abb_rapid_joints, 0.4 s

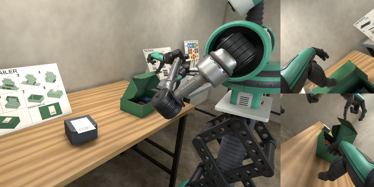R joints 19 49 -22 81 -64 72 91, 446 -238 857, 7 44 -90, 14 88 44, 73, tips 15 3 125, 21 90 125, 4 92 125, -13 92 121, -28 95 107. L joints 41 20 -58 120 -12 -72 54, 501 -57 1052, 57 -17 -80, -77 21 -60, 69, tips 15 -5 124, 24 -89 126, 7 -89 125, -10 -40 66, -21 -39 60. Torso joints 308. Base. Camera -82 905 1308, 53 -77 -36, -81 -59 6
T_ROB_R: MoveAbsJ [19.1,49.3,-22.2,81.0,-64.1,71.9,90.6], vmax, fine, tool0;
T_ROB_R: g_MoveTo 72.9;
T_ROB_R: Set_thumb [15.1,3.5,124.6];
T_ROB_R: Set_index [20.6,90.4,125.4];
T_ROB_R: Set_middle [4.3,92.4,125.2];
T_ROB_R: Set_ring [-12.8,92.4,121.5];
T_ROB_R: Set_little [-27.8,94.8,107.1];
T_ROB_L: MoveAbsJ [40.8,19.9,-57.6,120.0,-12.3,-71.5,53.6], vmax, fine, tool0;
T_ROB_L: g_MoveTo 68.9;
T_ROB_L: Set_thumb [15.3,-5.4,124.4];
T_ROB_L: Set_index [23.6,-89.2,125.7];
T_ROB_L: Set_middle [6.6,-89.3,125.5];
T_ROB_L: Set_ring [-9.5,-40.1,66.0];
T_ROB_L: Set_little [-21.4,-38.7,60.0];
Set_torso [307.9];
Set_base [0.0,0.0,0.0];

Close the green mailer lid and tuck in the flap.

T_ROB_R: MoveAbsJ [24.1,47.0,-24.5,78.2,-65.5,73.7,91.8], vmax, fine, tool0;
T_ROB_R: g_MoveTo 54.1;
T_ROB_R: Set_thumb [15.3,12.6,124.8];
T_ROB_R: Set_index [20.6,80.2,125.7];
T_ROB_R: Set_middle [4.3,79.6,125.3];
T_ROB_R: Set_ring [-12.7,79.5,121.5];
T_ROB_R: Set_little [-27.7,84.3,109.1];
T_ROB_L: MoveAbsJ [40.8,19.9,-57.7,119.7,-12.4,-71.3,53.7], vmax, fine, tool0;
T_ROB_L: g_MoveTo 73.2;
T_ROB_L: Set_thumb [15.1,-0.7,123.9];
T_ROB_L: Set_index [23.6,-89.4,125.7];
T_ROB_L: Set_middle [6.5,-89.5,125.5];
T_ROB_L: Set_ring [-9.6,-40.2,65.6];
T_ROB_L: Set_little [-21.3,-39.1,59.6];
